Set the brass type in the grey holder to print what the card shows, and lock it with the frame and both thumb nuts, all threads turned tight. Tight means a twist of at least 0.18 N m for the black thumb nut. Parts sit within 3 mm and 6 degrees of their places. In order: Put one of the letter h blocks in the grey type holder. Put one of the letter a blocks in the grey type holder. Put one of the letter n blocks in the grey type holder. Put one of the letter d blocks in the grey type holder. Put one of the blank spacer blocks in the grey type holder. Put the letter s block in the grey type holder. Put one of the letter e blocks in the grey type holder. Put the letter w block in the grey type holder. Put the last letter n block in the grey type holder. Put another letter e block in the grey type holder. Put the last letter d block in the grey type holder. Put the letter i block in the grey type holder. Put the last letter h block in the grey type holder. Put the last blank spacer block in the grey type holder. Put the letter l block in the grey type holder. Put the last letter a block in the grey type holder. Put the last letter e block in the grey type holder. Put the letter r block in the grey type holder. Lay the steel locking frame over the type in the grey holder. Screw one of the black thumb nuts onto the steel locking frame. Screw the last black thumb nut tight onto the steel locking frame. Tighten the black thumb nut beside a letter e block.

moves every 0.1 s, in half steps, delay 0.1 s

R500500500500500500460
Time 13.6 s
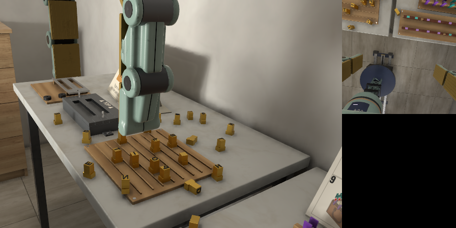C521 R480525327500600500557500418176e406351310

R505504509500500500460
R513512519500500500460
R530526541500502500460
R547538562500504500460
R559548579500504500460
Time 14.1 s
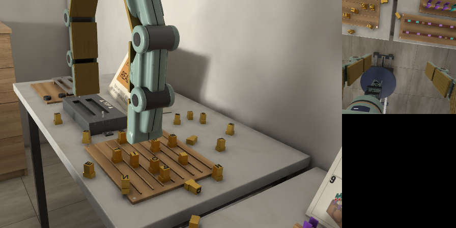C521 R485529333500600500556500417134e410353313

R563552585501502498460
R564552587502502496460
R564552587503504497460
R564552587503504497460
R564554587503502497460
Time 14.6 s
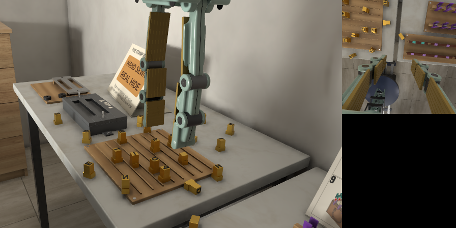C521 R502543356498600498553500415062e429367328

R562552588504502495473
R564552587504504495500
R563552586504504495500
R564554587
R560554581504502495500
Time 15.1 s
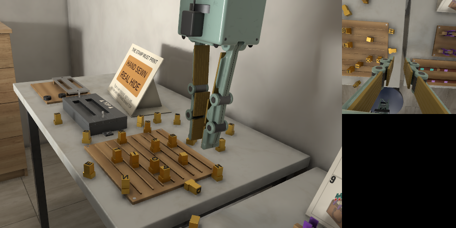C521 R519557379498600498551500414028e445385344

R557552575504504495500
R545548561
R536544547
R522534529
R511524516
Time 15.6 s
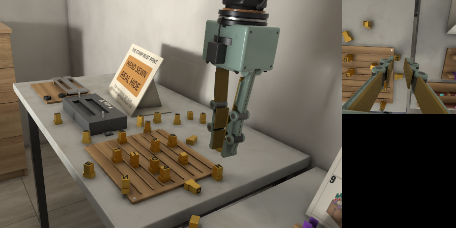C521 R531570396498600499549500413028e456403356

R505512504502502495500
hold
hold
R500500500
hold
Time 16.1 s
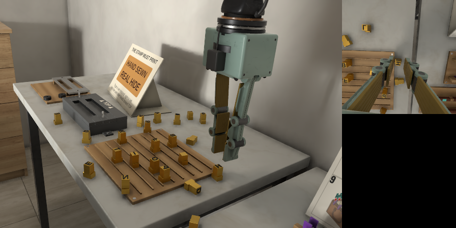C521 R532573397500600500548500413028e457406358

R500504500
R498514499
R498530499
R500542500
R500542500
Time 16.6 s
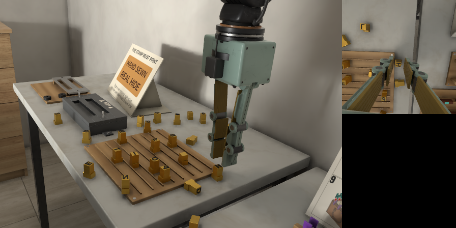C521 R532577397500600500548500413028e458407358

R500532500
R498520499
R500508500
hold
R500500500500500500472
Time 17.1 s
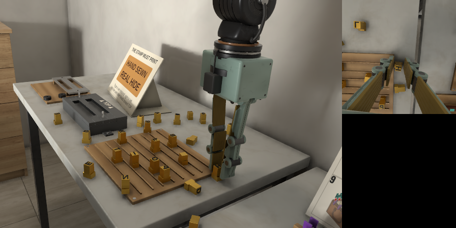C521 R532583397500600500548500413028e461412360

hold
hold
hold
hold
hold
R500480500
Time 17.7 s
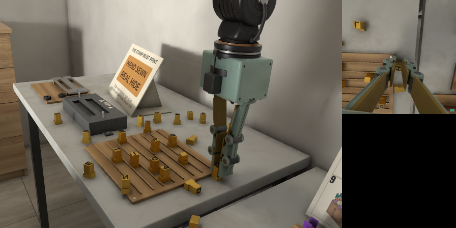C521 R531584397500600500548500413015e461412360

R499456502
R490424507500504500500
R479410517499512502500
R454422539499526502500
R428452560499538502500
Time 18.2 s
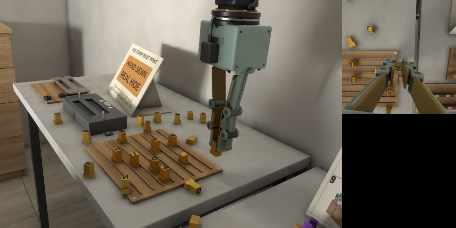C521 R528567400501600501542500409015e454402358

R411482574499546502500
R404494580499552502500
R401502581501554503500
R398502582500554504500
R401500581503552503500
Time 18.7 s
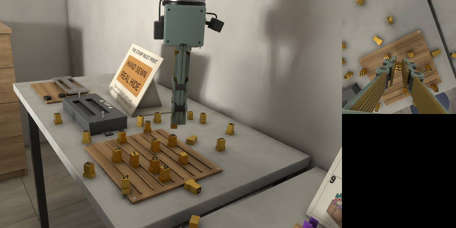C521 R504563420502600499497500400015e439394369

R403502582503552503500
R401500581503554503500
R401500581501554503500
R404500580501552503500
R405500578503552503500
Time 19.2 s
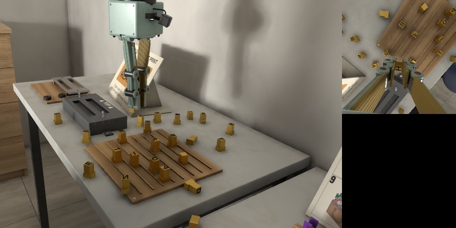C521 R477563442502600499448500414015e424391383

R414502571503548503500
R425504561503540503500
R442512549503532503500
R458518536503522503500
R478522521501512503500
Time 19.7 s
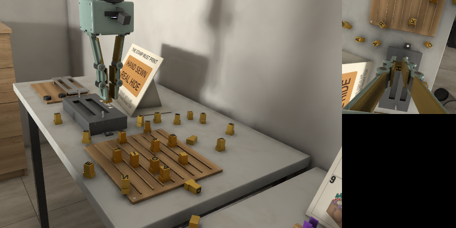C521 R457565459501600499420500440015e411392395

R493520506502504501500
R501512498
hold
R500500500
hold
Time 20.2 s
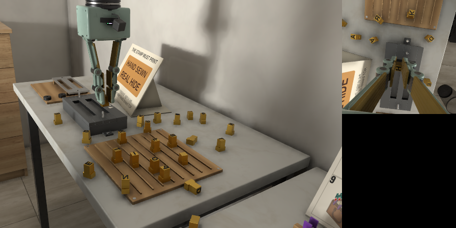C521 R455568460500600500418500443015e411394397

hold
hold
R502510501
R502520501
R503528499
R501526498
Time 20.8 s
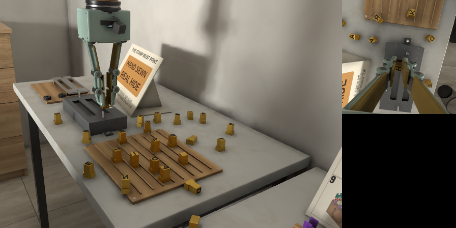C521 R455571460500600500418500443015e412396398

R501522498
R501516498
R501508498
hold
hold
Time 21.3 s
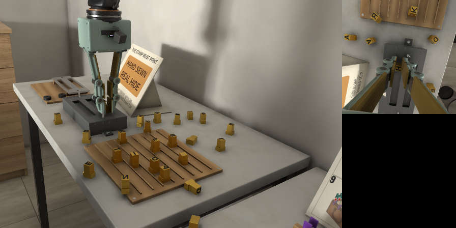C521 R456576460500600500418500443015e413399400

R500500500500500500510
R500500500500500500505
hold
hold
R500492500
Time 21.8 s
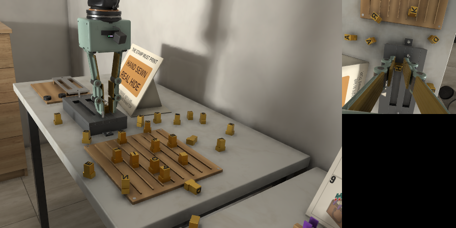C521 R456576460500600500418500443025e413399400

R500478500
R501464498
R503458499500498500500
R514462502499490502508
R537474505499474502500
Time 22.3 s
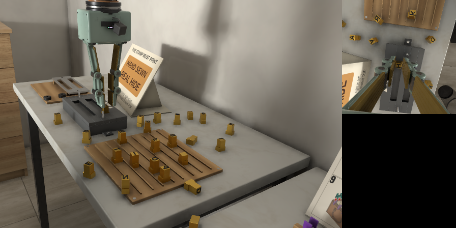C521 R456569460501600501418501442020e412395397

R560492507499460502500
R576504507500448500500
R581508509500446500500
R573510508501450498500
R559516506501460498500
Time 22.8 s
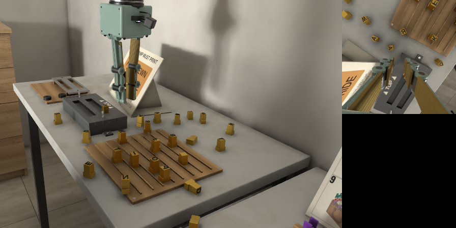C521 R472567461499600500446499416028e420399396

R544520504501468498500
R531522505502478496500
R516518503502490496500
R506512501
R502506501501500498500
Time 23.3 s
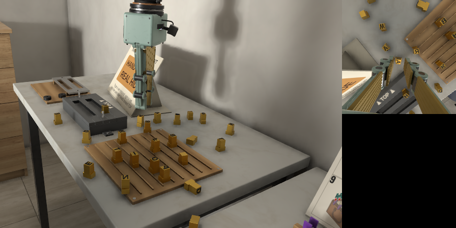C521 R483571463499600500470499405028e427407397

hold
hold
hold
R500514500
R500530500
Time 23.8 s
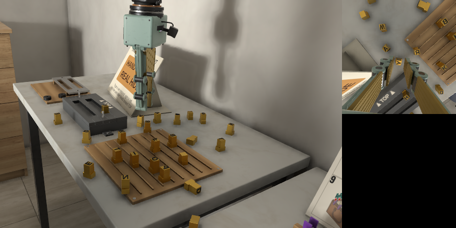C521 R483572463500600500470500405028e427407397

R501546498500502500500
R501546498
R500538500
R500524500
hold
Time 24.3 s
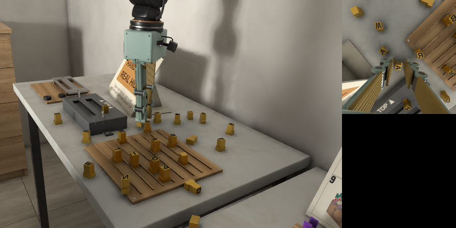C521 R483582463499600500469500405028e430413400

R500502500
hold
R500500500500502500472
R500500500
hold
